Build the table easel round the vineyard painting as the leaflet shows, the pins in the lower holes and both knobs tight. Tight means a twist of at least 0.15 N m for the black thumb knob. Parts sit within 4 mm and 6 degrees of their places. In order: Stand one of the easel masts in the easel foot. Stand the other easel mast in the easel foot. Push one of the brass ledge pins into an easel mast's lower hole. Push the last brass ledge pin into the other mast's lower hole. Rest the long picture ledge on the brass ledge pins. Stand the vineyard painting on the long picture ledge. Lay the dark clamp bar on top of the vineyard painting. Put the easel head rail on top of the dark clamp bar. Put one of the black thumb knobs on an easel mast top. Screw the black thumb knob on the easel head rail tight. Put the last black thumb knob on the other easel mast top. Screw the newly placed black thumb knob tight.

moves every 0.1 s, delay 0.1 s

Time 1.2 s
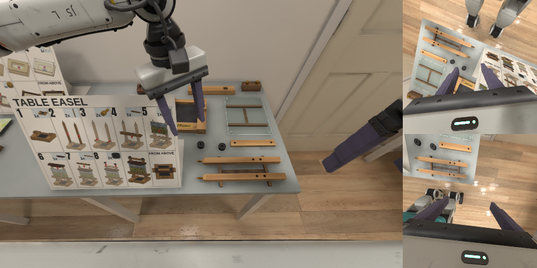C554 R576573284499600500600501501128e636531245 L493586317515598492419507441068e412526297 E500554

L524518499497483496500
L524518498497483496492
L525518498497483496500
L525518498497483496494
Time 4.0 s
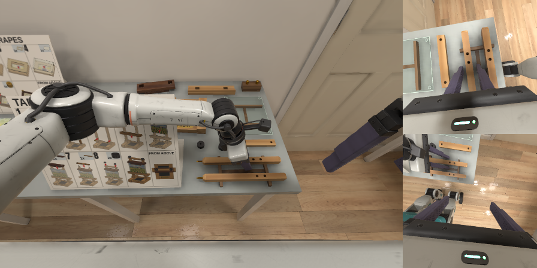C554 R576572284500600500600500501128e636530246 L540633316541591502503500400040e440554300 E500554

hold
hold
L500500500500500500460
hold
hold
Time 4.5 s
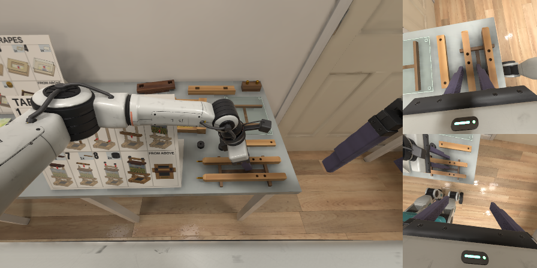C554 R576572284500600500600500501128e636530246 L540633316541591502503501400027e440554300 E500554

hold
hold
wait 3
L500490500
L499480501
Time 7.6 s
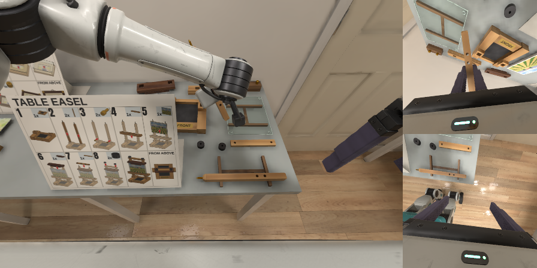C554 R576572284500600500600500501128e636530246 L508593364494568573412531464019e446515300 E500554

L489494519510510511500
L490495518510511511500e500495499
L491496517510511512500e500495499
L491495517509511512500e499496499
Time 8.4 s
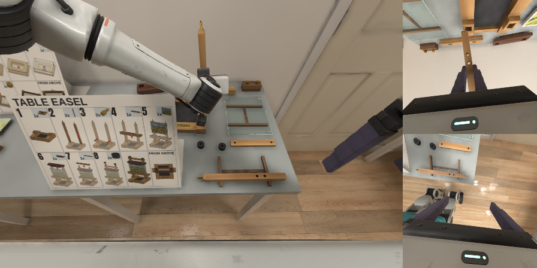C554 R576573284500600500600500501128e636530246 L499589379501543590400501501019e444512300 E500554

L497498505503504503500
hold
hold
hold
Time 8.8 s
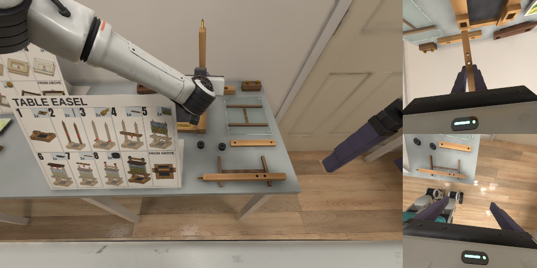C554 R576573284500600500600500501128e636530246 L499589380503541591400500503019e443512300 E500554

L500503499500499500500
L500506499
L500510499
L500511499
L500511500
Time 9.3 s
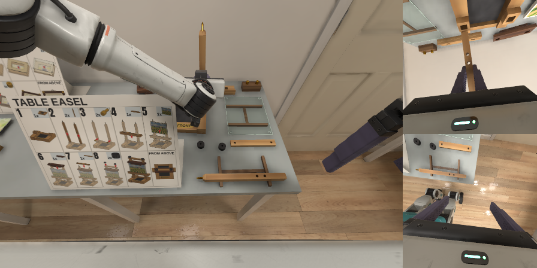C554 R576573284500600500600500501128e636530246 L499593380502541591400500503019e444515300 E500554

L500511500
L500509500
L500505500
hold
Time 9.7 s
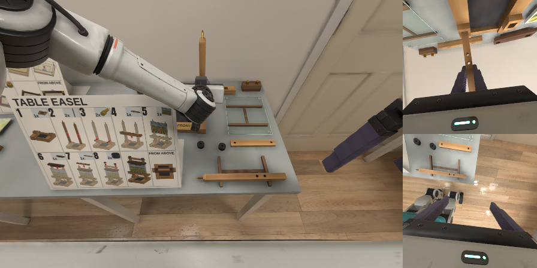C554 R576573284500600500600500501128e636530246 L499596380502541591400500502019e445518301 E500554

hold
hold
L500504499
L500509499
L500516499
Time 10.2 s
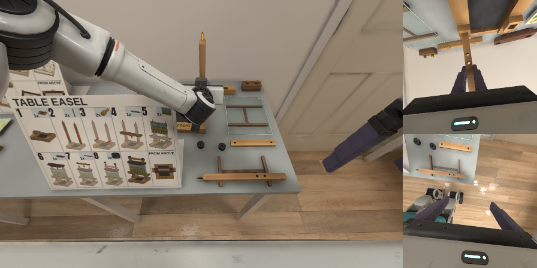C554 R576573284500600500600500501128e636530246 L499598380502541591400500502019e445520301 E500554

L500519500
L500517500
L500512499
hold
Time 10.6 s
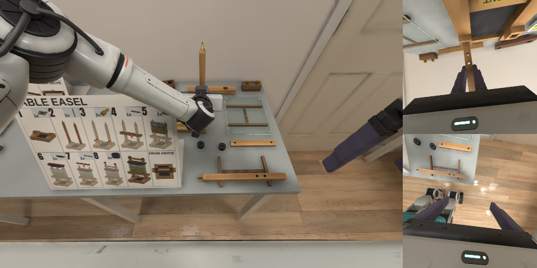C554 R576573284500600500600500501128e636530246 L499605380502541591400500502019e446525302 E500554

L500502499
hold
hold
L500502499499500500515
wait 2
L500501500
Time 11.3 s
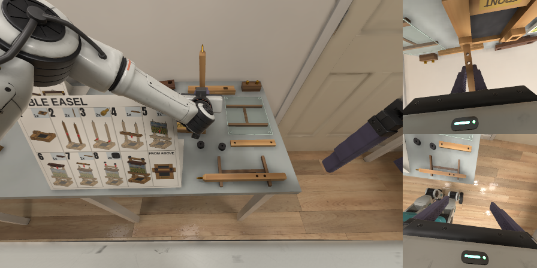C554 R576573284500600500600500501128e636530246 L499606380502541591400500503034e447525302 E500554

hold
hold
hold
hold
L499495493
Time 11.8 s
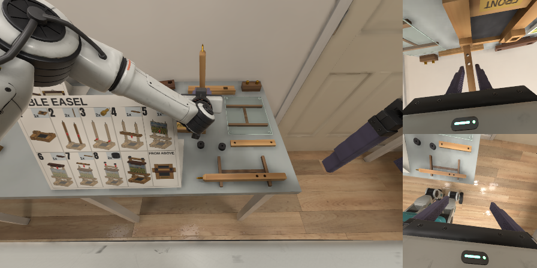C554 R576573284500600500600500501128e636530246 L499606379502541591400500502034e447525302 E500554

L499489485
L501485477498498499500
L503486472496496498500
L507494473492494497500
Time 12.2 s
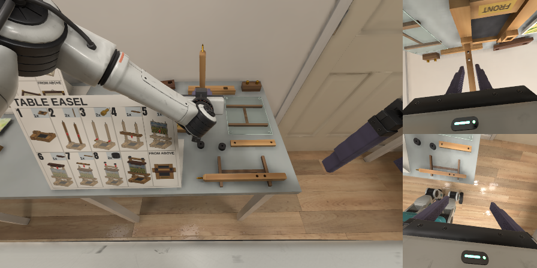C554 R576573284500600500600500501128e636530246 L500600369500545589400502499034e445519301 E500554

L511503475488491496500
L513507476486489495500
L513508476486489495500
L513507476486490494500
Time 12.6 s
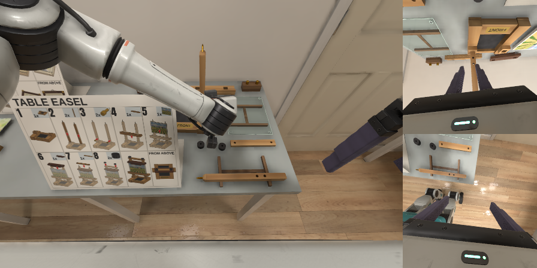C554 R576573284500600500600500501128e636530246 L505602360492561579402507484034e449518301 E500554

L513505477486490494500
L513503477487490493500
L513502477487490493500
L512500478487490492500
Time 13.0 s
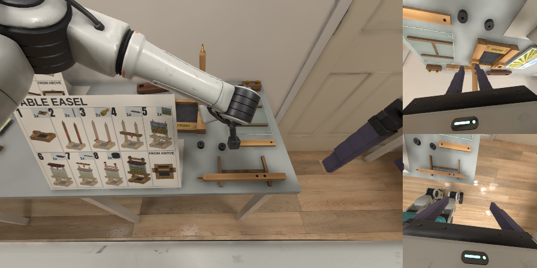C554 R576573284500600500600500501128e636530246 L511604348488578562407513465034e451519301 E500554

L511498479488489491500
L510496480489489491500
L511495480489490490500
L511493481489490489500
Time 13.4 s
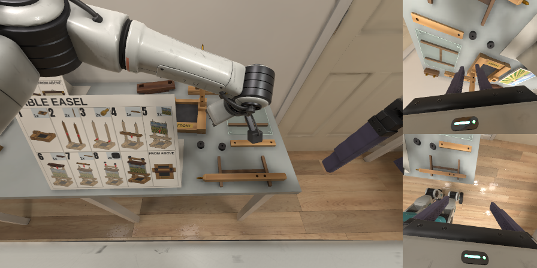C554 R576573284500600500600500501128e636530246 L516602339492589546417519448034e451520301 E500554

L511492481489489489500
L511491479490490489500e493499501
L512490478490491489500e491499501
L513488476490492488500e488499501
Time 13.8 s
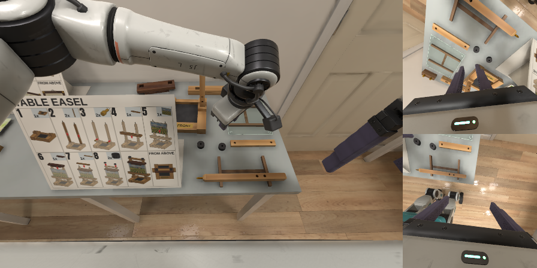C554 R576573284500600500600500501128e636531246 L521598330502595531429523433034e447520301 E500554

L513487473489492487500
L513485472490492487500
L513484472490493487500
L511487477492495489500
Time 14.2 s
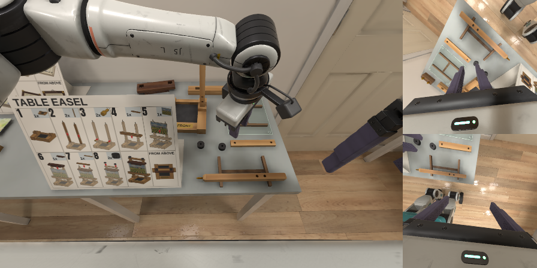C554 R576573284500600500600500501128e636531246 L527591318518597518442526423034e441520302 E500554

L508491484495497492500
L505495492497498496500
hold
L500500500
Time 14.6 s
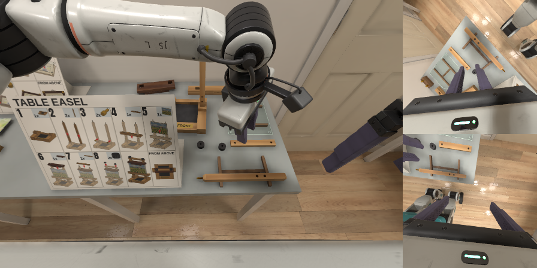C554 R576573284500600500600500501128e636531246 L529589315523596516446526420034e438521302 E500554

hold
B500500501
B500500510
B500500527
R499500501500499499500 B500500545
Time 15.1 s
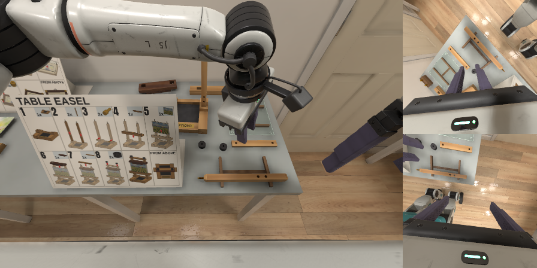C554 R576573284500600500600500501128e636531243 L529589315523596516445526420034e440521303 E500554

R498500501 L498500501 B500500557
B500500560
B500500556
B500500545
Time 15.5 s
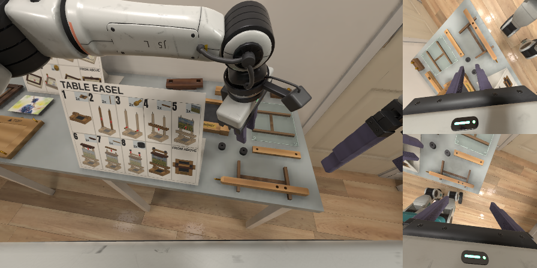C554 R576573284500600500600500502128e636530247 L529589315523596515446526420034e438521302 E500554

B500500529
L501500499
R501500499 L502500499
hold
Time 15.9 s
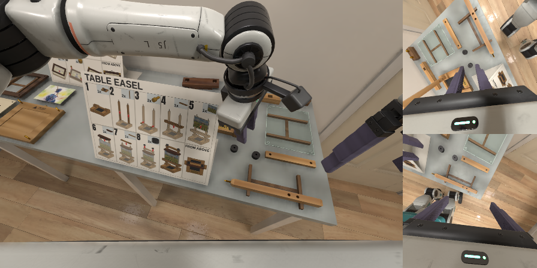C554 R576573284500600500600500502128e635530247 L529589315523596515445526420034e438521302 E500554

hold
R500500500
hold
L500500500
hold
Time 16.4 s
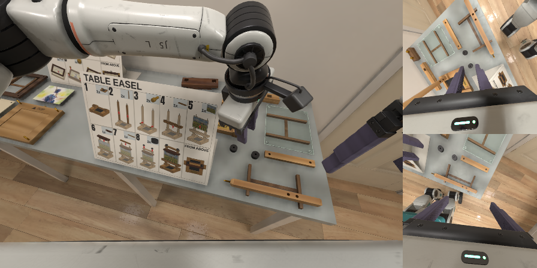C554 R576573284500600500600500502128e636530246 L529589315523596516445526420034e438521302 E500554

hold
R500501500 L500501500
R500506500e500506500 L500506500e500506500
R500513500e500514500 L500514500e500514500
R500517500e500518500 L500517500e500517500
R500513500e500514500 L500512500e500513500
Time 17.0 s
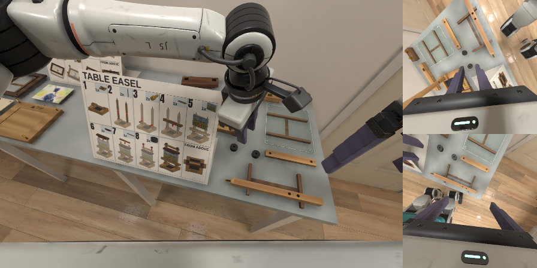C554 R576573284500600500600500502128e636531246 L529590315523596515445526420034e438522302 E500554

L500505500
hold
hold
hold
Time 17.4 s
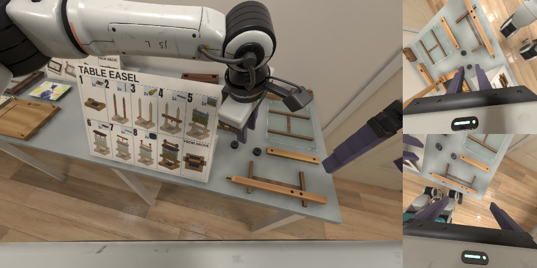C554 R576573284500600500600500502128e636531246 L529589315523596516445526420034e438521302 E500554

hold
L503504496498498498500
L506509490495497496503
L509514485492495494500
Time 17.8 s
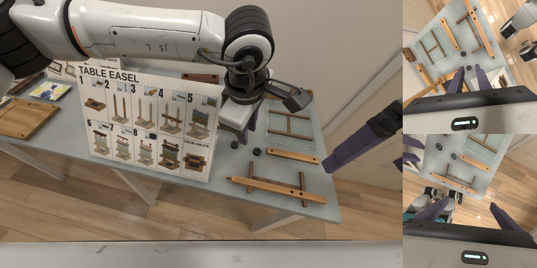C554 R576573284500600500600500502128e636531246 L531592312526596512449524417035e438523302 E500554

L512518480490493492504
L513520478488492491500
L513520478488492491500
L513520478488492491500
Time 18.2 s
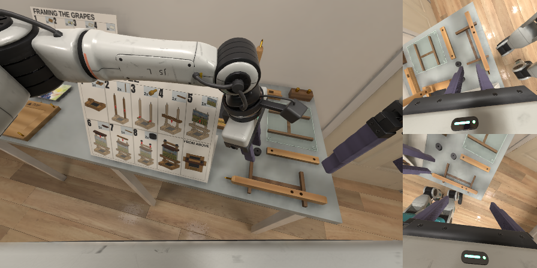C554 R576573284500600500600500502128e636531246 L536601303538592499462515409038e436533303 E500554

L513520478488492491500
L514520479488492490500
L513519480489492491500
L510515483491494493500
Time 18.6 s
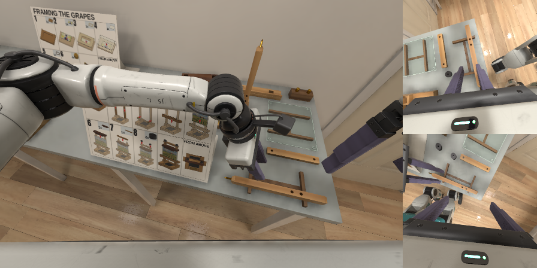C554 R576573284500600500600500502128e636531246 L542609294551585489475503403038e433545302 E500554

L507509488494496495500
L503504494497498497500
hold
hold
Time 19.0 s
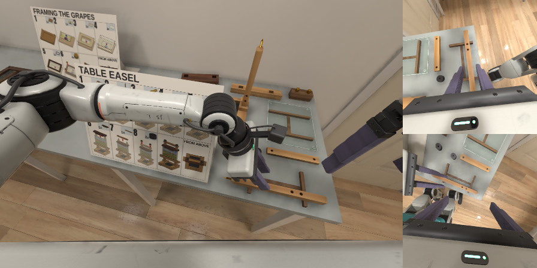C554 R576573284500600500600500502128e636531246 L543611292554583487477500403038e432549301 E500554

hold
L505507500
L510515499
L514521497
L516524496
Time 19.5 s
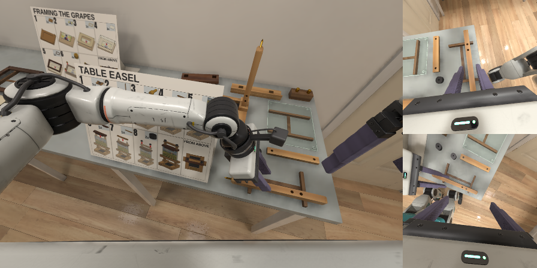C554 R576573284500600500600500502128e636531246 L547616291554583487477500403038e436552301 E500554

L515523497
L513520497
L510515498
L507510498
